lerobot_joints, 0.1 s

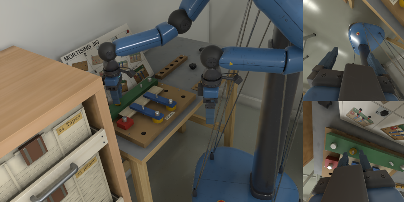R joints -35 38 51 0 -88 30, 544 112 888, 0 0 -100, 9 -100 0, 36. L joints 0 -51 145 0 -94 0, 139 216 925, 0 0 -100, 0 -100 0, 94. Torso joints 756. Base. Camera 93 1064 1596, 24 -78 -58, -97 -22 -11
{"right_j1.pos": -35.2, "right_j2.pos": 37.6, "right_j3.pos": 51.1, "right_j4.pos": 0.0, "right_j5.pos": -88.4, "right_j6.pos": 29.8, "right_grip.pos": 38, "left_j1.pos": 0.5, "left_j2.pos": -51.4, "left_j3.pos": 145.0, "left_j4.pos": 0.0, "left_j5.pos": -93.6, "left_j6.pos": -0.5, "left_grip.pos": 100, "t1.pos": 756.4, "forward.pos": 0.0, "left.pos": 0.0, "turn_left.pos": 0.0}

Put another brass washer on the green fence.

{"right_j1.pos": -35.0, "right_j2.pos": 33.3, "right_j3.pos": 60.7, "right_j4.pos": 0.1, "right_j5.pos": -94.5, "right_j6.pos": 27.1, "right_grip.pos": 42, "left_j1.pos": 0.2, "left_j2.pos": -51.4, "left_j3.pos": 145.0, "left_j4.pos": 0.0, "left_j5.pos": -93.6, "left_j6.pos": -0.2, "left_grip.pos": 100, "t1.pos": 756.3, "forward.pos": 0.0, "left.pos": -0.2, "turn_left.pos": 0.0}
